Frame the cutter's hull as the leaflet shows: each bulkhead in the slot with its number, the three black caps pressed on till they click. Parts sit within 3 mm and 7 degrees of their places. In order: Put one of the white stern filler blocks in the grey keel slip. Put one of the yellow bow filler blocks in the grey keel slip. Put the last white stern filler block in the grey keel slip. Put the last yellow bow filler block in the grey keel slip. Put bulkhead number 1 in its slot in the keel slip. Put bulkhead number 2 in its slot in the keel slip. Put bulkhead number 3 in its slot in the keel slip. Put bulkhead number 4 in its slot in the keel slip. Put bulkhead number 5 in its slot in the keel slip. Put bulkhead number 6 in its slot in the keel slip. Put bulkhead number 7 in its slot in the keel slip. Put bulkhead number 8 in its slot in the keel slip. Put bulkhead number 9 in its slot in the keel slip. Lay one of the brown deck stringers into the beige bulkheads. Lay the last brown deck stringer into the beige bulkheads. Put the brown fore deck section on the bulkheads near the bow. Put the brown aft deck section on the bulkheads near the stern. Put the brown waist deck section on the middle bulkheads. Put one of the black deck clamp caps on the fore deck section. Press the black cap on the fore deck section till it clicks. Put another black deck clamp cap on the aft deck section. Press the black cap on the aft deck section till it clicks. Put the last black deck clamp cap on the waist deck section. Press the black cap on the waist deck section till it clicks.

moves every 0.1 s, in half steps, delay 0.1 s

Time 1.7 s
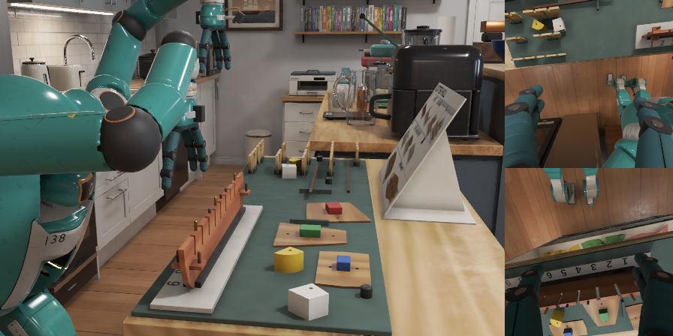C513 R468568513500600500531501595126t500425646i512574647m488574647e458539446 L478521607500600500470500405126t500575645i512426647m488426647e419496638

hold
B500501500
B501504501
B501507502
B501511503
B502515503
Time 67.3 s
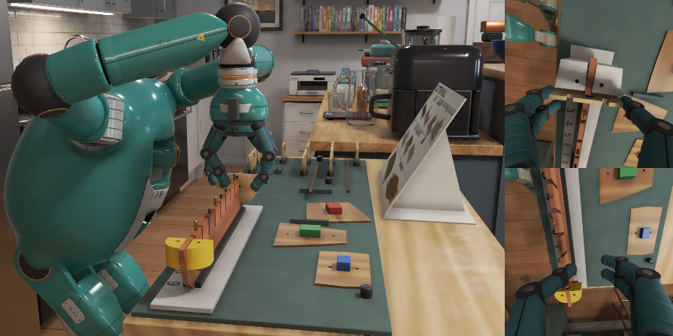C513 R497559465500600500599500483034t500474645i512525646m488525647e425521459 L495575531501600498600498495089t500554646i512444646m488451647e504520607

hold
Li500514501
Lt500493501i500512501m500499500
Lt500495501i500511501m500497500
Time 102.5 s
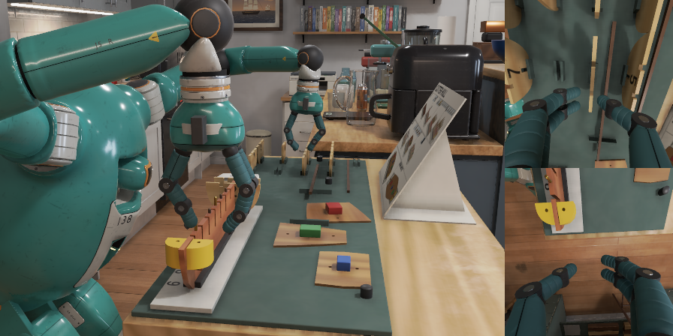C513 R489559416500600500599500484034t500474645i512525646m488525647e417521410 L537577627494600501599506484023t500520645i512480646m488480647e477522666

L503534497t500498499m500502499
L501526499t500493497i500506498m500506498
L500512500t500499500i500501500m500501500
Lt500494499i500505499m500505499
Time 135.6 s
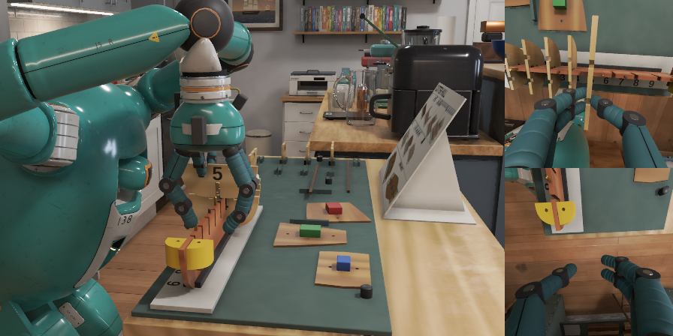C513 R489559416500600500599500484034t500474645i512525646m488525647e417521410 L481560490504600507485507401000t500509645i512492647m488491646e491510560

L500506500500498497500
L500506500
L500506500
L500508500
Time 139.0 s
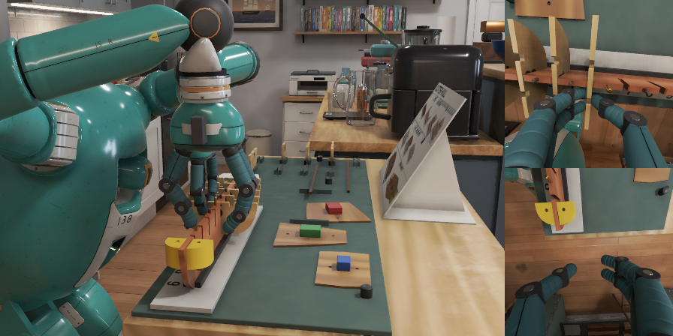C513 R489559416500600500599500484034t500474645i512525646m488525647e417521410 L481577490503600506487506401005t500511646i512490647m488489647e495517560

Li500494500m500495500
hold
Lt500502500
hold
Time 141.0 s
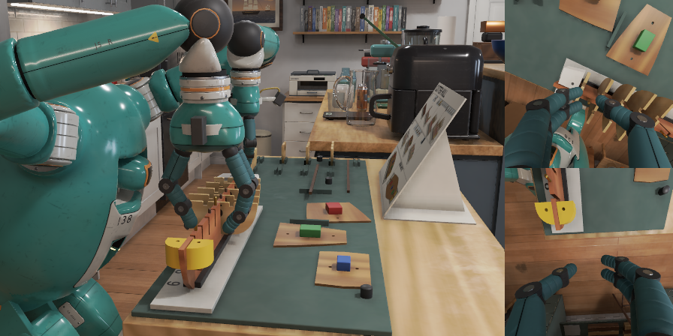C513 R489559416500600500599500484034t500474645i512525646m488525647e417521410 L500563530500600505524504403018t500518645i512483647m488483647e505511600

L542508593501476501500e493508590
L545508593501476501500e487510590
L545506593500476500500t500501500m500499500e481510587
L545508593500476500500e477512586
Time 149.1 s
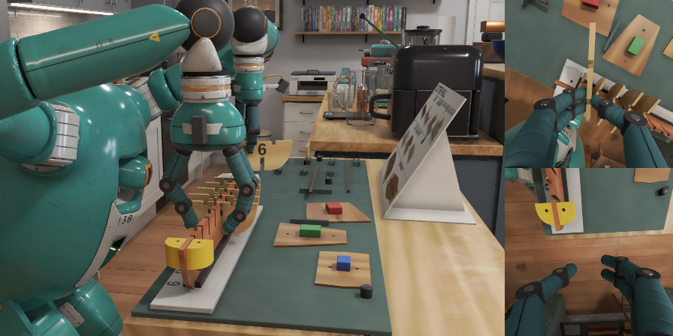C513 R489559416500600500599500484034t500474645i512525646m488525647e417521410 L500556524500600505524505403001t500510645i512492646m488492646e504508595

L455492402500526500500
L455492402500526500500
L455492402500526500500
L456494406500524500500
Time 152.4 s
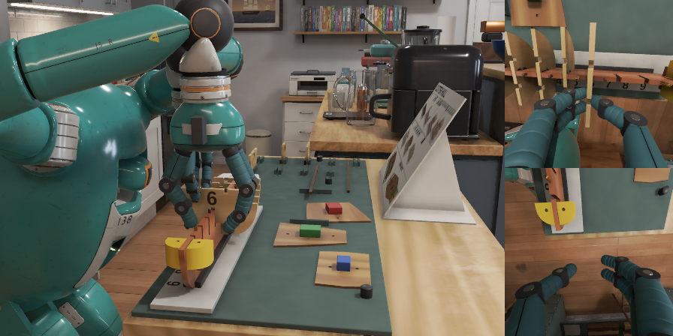C513 R489559416500600500599500484034t500474645i512525646m488525647e417521410 L479568479504600506484507402001t500510645i512492646m488492646e486514550

L500512500
L500514500
L501520499
L501522499
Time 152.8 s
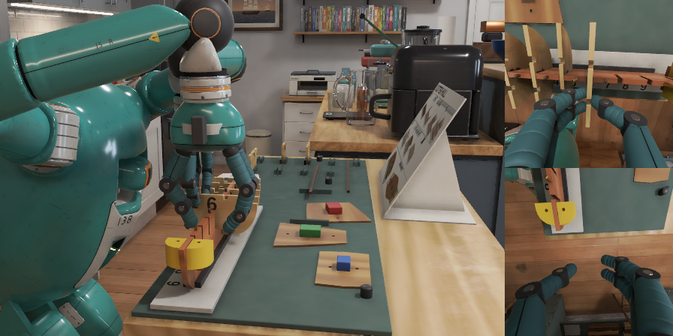C513 R489559416500600500599500484034t500474645i512525646m488525647e417521410 L479571479502600504484505401001t500510645i512492646m488492646e488516551

L500524500
L500522500
L501518499
L501512499
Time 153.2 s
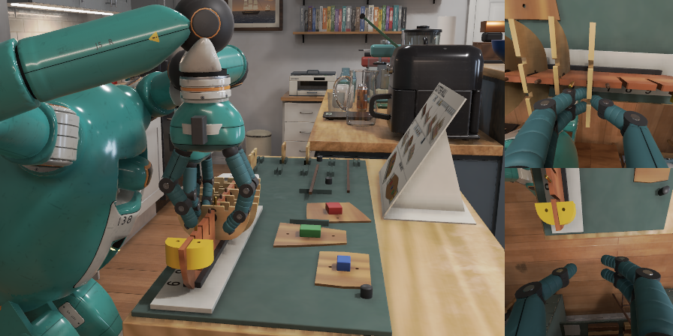C513 R489559416500600500599500484034t500474645i512525646m488525647e417521410 L479576479502600504484505401001t500510645i512492646m488492646e488519551

L500506500
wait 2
Lt500493497i500507497m500506497
Lt500499500i500501500m500501500
Lt500502500i500498500m500498500
Lt500503500i500497500m500497500
Lt500504500i500496500m500496500
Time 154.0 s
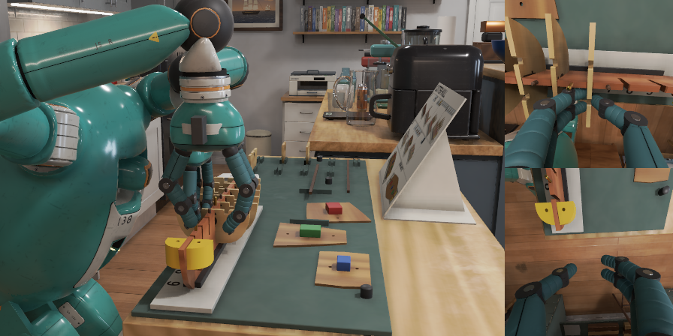C513 R489559416500600500599500484034t500474645i512525646m488525647e417521410 L479577479502600504484505401003t500511645i512491646m488491646e489519551

Lt500506500i500494500m500494500
Lt500504500
Lt500503500i500496500m500496500
hold
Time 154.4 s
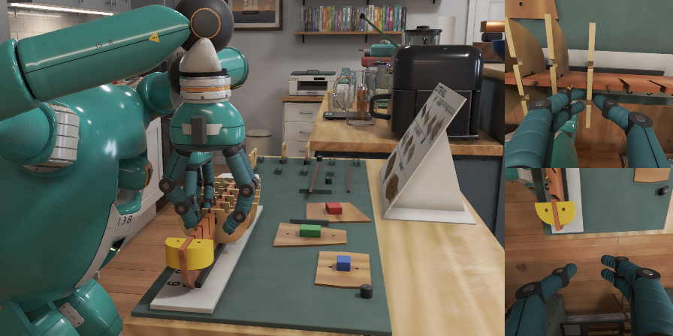C513 R489559416500600500599500484034t500474645i512525646m488525647e417521410 L479577479502600504484505401014t500516645i512486646m488486646e489519551

hold
L500492500
L500476500m500499500
L501452507500498500500
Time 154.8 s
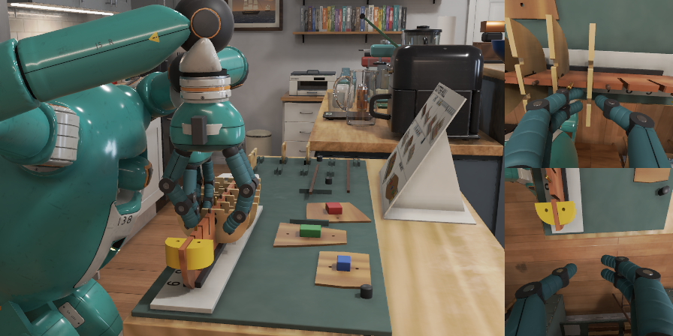C513 R489559416500600500599500484034t500474645i512525646m488525647e417521410 L479576479502600504484505401017t500517645i512484646m488484646e489519551

L503428517500494500500
L506436544500488500500
L510470577500482500500
L515496599500476500500t500501500i500499500e552480594
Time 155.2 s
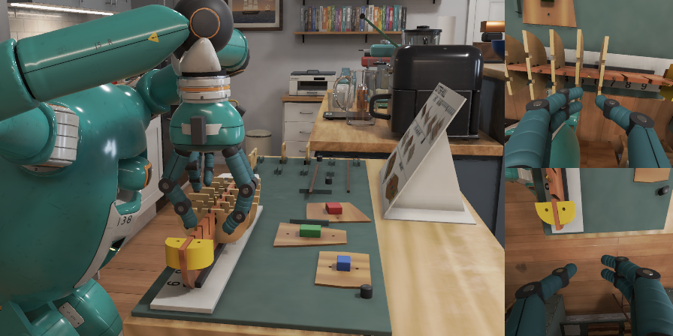C513 R489559416500600500599500484034t500474645i512525646m488525647e417521410 L480564486502600504490504401017t500518645i512484646m488483646e489512555

L516504606499474501500e548484598
L515506608500472503500
L514508606501472501500
L514506604501474501500m500499500
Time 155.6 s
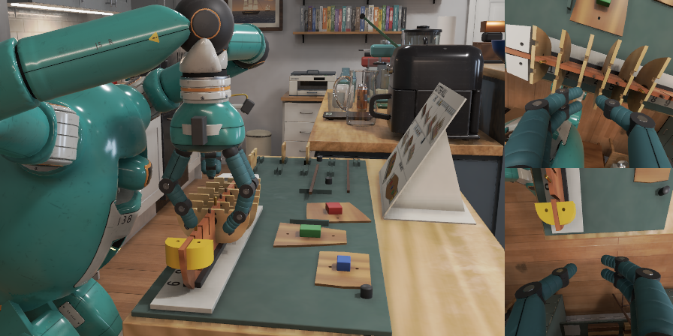C513 R489559416500600500599500484034t500474645i512525646m488525647e417521410 L484564509501600503510503401018t500518645i512483646m488483646e500509577

L515506605501474501500
L515506605501474501500
L515506605501474501500e500496606
L515506605501474501500t500501500i500499500
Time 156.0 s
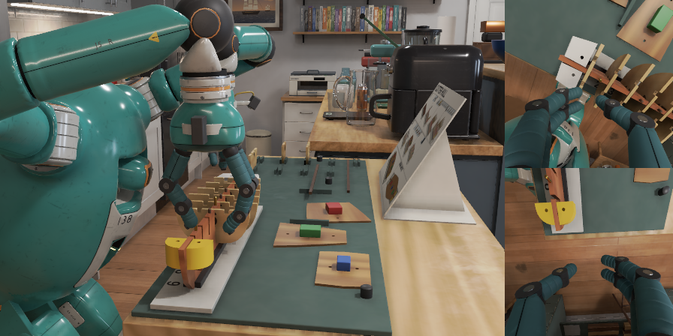C513 R489559416500600500599500484034t500474645i512525646m488525647e417521410 L487565532500600503529503404019t500518645i512483646m488482646e505509600

L515506605501472501500
L514506604501474501500
L514506604503474500500
L515506602503474500500m500499500
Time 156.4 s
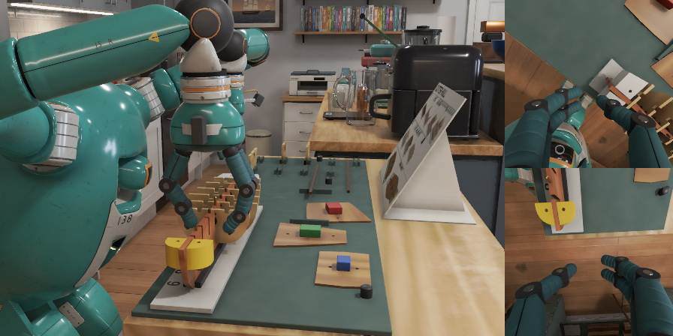C513 R489559416500600500599500484034t500474645i512525646m488525647e417520410 L490567555499600502548503412020t500519645i512482646m488482646e502510625

L517508604501474501500e447510607
L515508605501474501500
L514506604501474501500
L514506604501474501500t500501500i500499500
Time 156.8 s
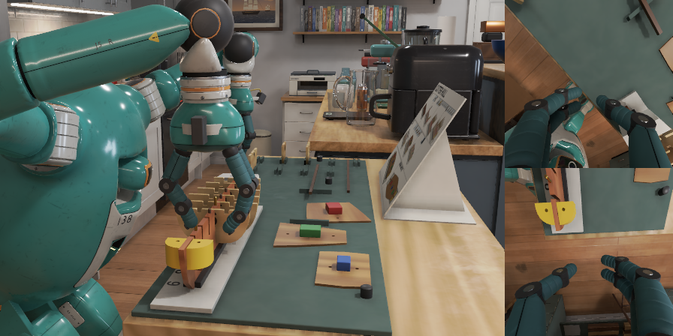C513 R489559416500600500599500484034t500474645i512525646m488525647e417521410 L494568578497600502565503424021t500519645i512482646m488481646e491513649

L514508604501474501500
L515508605501472499500
L515508605503474500500
L514506604501474501500
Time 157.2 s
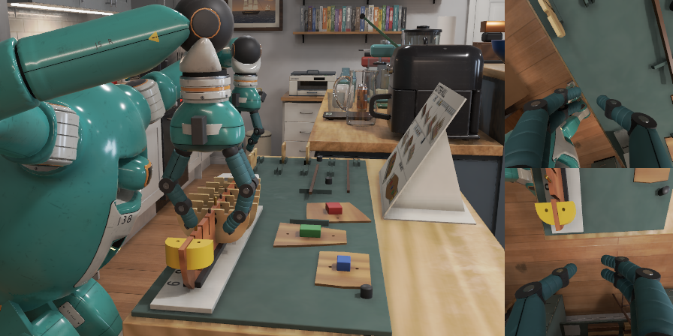C513 R489559416500600500599500484034t500474645i512525646m488525647e417521410 L497570601497600502579504439022t500520645i512481647m488481646e473518667

L515506602501474501500
L517508604503474500500
L515508605503474500500
L514506604500474500500t500501500i500499500m500499500e435510519
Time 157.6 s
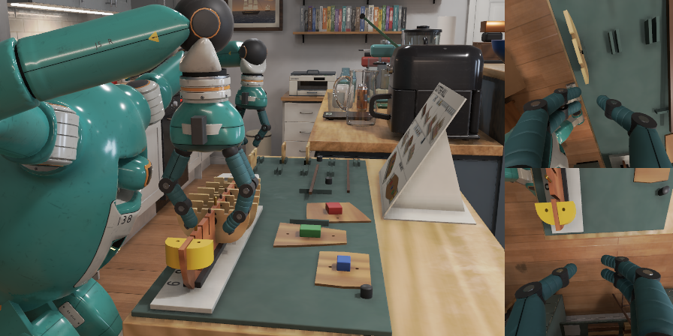C513 R489559416500600500599500484034t500474645i512525646m488525647e417521410 L501572624495600502589505455022t500520645i512481647m488481646e455520677

L515506605500472500500e445514515
L515508602503474500500e456508509
L515508599504474501500
L513506582503478500500
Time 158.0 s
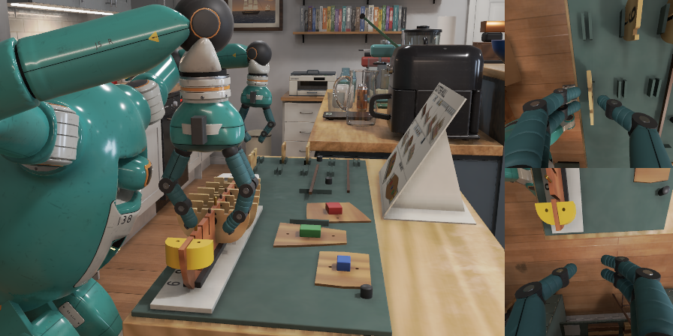C513 R489559416500600500599500484034t500474645i512525646m488525647e417521410 L504573647494600501596506474024t500521645i512480647m488481646e442523680

L509504558501486499500
L505502534501492499500
hold
L501500501
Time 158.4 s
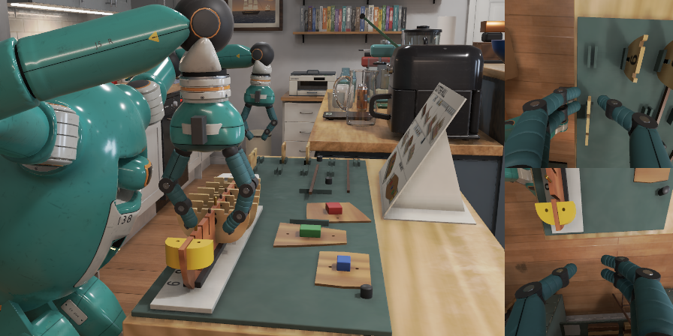C513 R489559416500600500599500484034t500474645i512525646m488525647e417521410 L506574658494600501599506484024t500521645i512480647m488480647e438522681

hold
hold
B500498500
B500493500
B500485500
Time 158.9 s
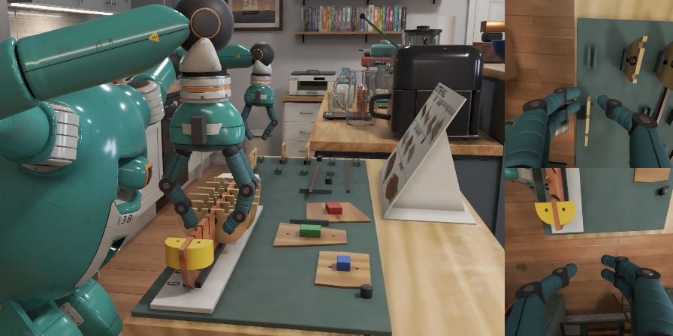C513 R489559416500600500599500484034t500474645i512525646m488525647e417521410 L506574658494600501599506484024t500521645i512480647m488480647e438522681

L499498496 B500478500
B500473500
B499470499
B499469499
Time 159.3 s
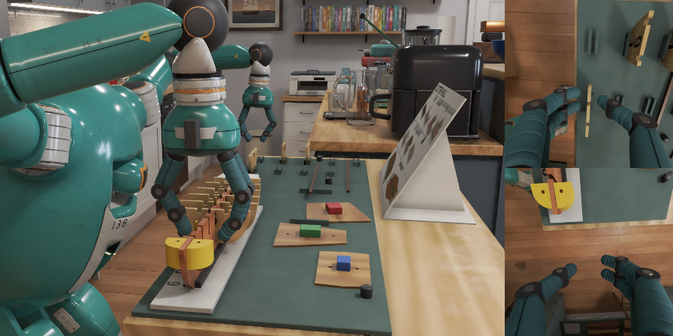C513 R487559407500600500599500484034t500474645i512525646m488525647e416521401 L504574649494600501599506484024t500521645i512480647m488480647e437522672

B500469500
B500473500
B500479500
B500485500
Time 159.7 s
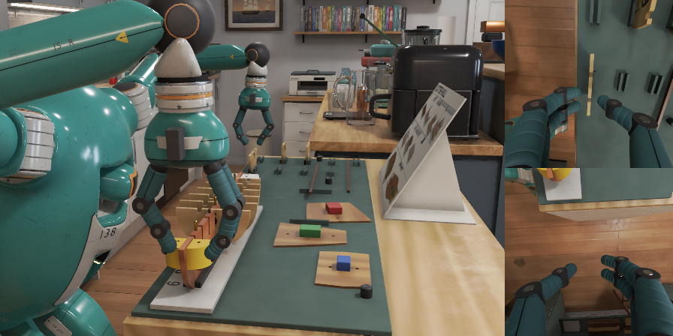C513 R485559394500600500599500484034t500474645i512525646m488525647e413521388 L502574636494600502599506484024t500521645i512480647m488480647e434522659

hold
hold
hold
hold
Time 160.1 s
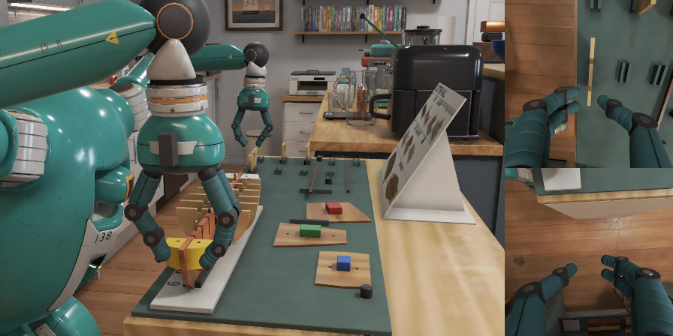C513 R484559390500600500599500484034t500474645i512525646m488525647e413521384 L501574632494600502599506484024t500521645i512480647m488480647e434522655

hold
hold
hold
hold
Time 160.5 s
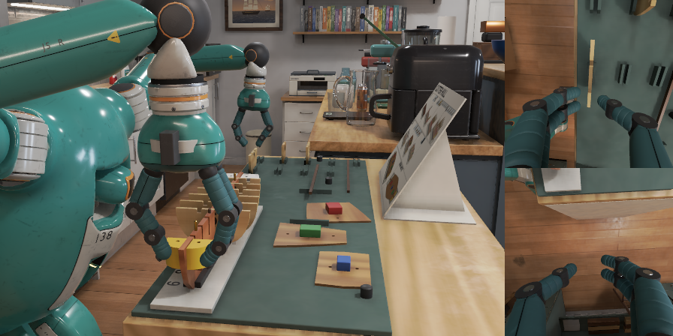C513 R484559391500600500599500484034t500474645i512525646m488525647e413521385 L501574632494600502599506484024t500521645i512480647m488480647e434522655

L500512500
L500524497t500497500i500503500m500503500
L500534497501500501500t500497499i500503499m500503499
L500538500t500498500i500503500m500503500
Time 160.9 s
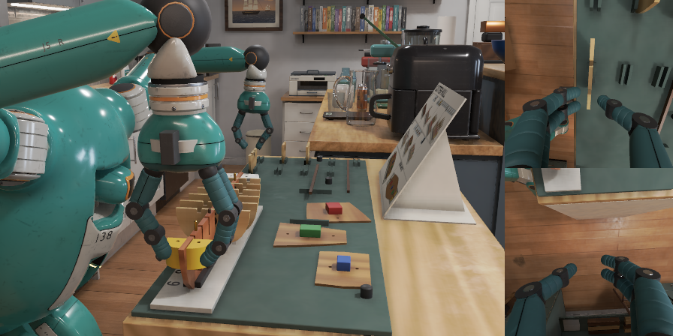C513 R484559391500600500599500484034t500474645i512525646m488525647e413521385 L501577632494600502599506484023t500521645i512480647m488481646e434522655

L500532500t500499500m500501500
L500524500t500494498i500505499m500505499
L500514500t500500501i500501500m500501500
Lt500494498i500505498m500505498
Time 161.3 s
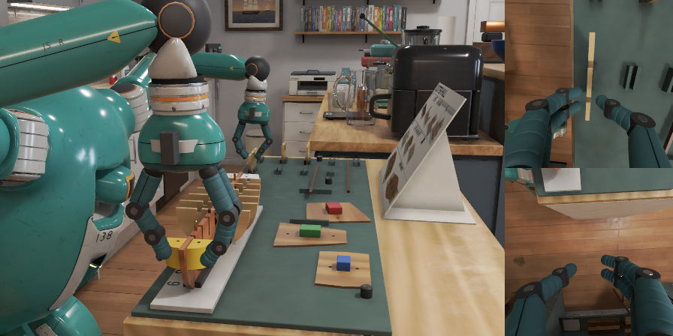C513 R484559391500600500599500484034t500474645i512525646m488525647e413521385 L501583632493600502598507484017t500518645i512484646m488484646e434522655

Lt500500502i500500501m500500501
Lt500497500i500502500m500502500
Lt500500501i500500501m500500501
Lt500496500i500504500m500504500
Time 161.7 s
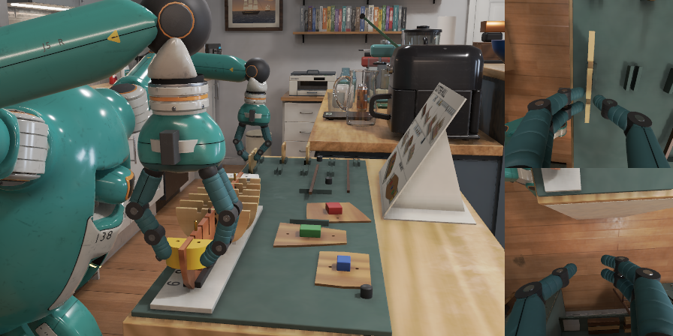C513 R484559391500600500599500484034t500474645i512525646m488525647e413521385 L501584632494600502598507484011t500514645i512486646m488487646e434522655

hold
Lt500496500i500504500m500504500
Lt500496500i500504500m500504500
Lt500498500i500504500m500504500
Li500501500m500501500
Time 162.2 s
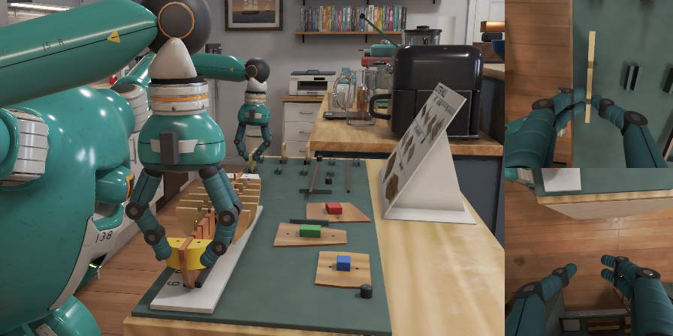C513 R484559391500600500599500484034t500474645i512525646m488525647e413521385 L501584632494600502598507484004t500511646i512490647m488490647e434522655

Lt500493497i500505498m500505498
Lt500486493i500510495m500509495
Lt500483491i500512494m500512494
Lt500485492
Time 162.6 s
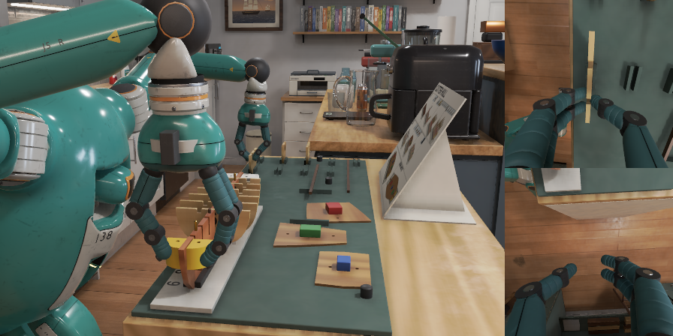C513 R484559391500600500599500484034t500474645i512525646m488525647e413521385 L501584632494600502598507484001t500509645i512491646m488491646e434522655

Lt500484492i500512495m500512495
hold
L500496500
L500484500
L499468493500502500500
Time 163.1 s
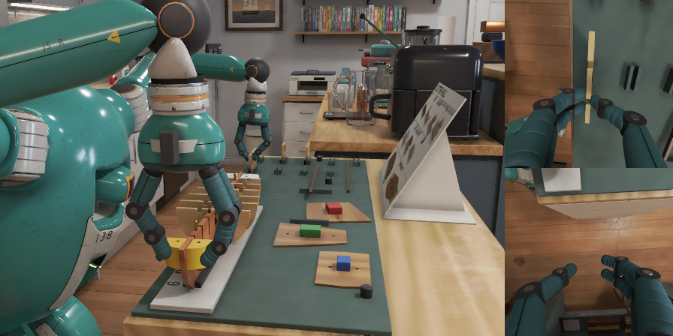C513 R484559391500600500599500484034t500474645i512525646m488525647e413521385 L501584632494600502598507484001t500509645i512491646m488491646e434522655

L495456466500510500500
L490454435500518500500
L487462412500524500500
L486472402499528499500
